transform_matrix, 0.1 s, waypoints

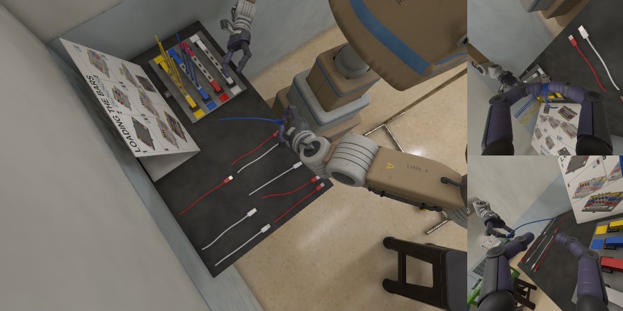R 435 -97 148, 57 82 0, 59 -40 -70, 36, tips 0 -26 145, 0 26 146. L 387 132 183, -10 -65 -75, 45 64 -62, 8, tips 0 13 131, 0 -11 130. Base. Camera 629 321 860, -11 -22 -97, -91 42 0
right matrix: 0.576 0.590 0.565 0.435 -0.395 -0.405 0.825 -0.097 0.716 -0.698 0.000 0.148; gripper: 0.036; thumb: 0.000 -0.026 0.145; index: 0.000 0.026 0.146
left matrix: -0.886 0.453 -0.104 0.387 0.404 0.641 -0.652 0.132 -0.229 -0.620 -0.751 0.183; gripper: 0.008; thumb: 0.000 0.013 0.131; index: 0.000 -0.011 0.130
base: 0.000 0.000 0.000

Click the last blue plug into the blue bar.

right matrix: 0.675 0.622 0.397 0.412 -0.452 -0.076 0.889 -0.050 0.583 -0.779 0.230 0.172
left matrix: -0.780 0.561 -0.278 0.399 0.544 0.387 -0.745 0.092 -0.311 -0.732 -0.607 0.209; gripper: 0.000; thumb: 0.000 0.007 0.127; index: 0.000 -0.003 0.126
base: 0.000 0.000 -0.001
